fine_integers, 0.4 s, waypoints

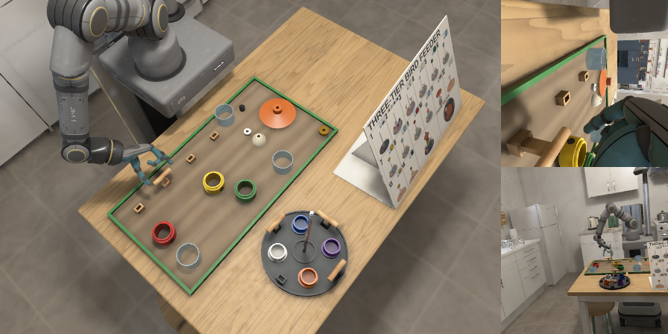R 266 -233 87, 65 -1 -76, 1 100 0, 47, tips 13 -1 104, 13 80 105, 5 36 62. Base. Camera 811 -401 1001, -35 32 -88, 76 65 -7
26572,-23268,8733,173,24402,-13,4669,1301,-124,10433,1290,7972,10542,543,3638,6240,0,0,0

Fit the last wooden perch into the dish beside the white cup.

26575,-23296,6211,103,24436,-85,4651,1297,-34,10435,1247,7971,10538,543,3640,6251,-24,-13,1
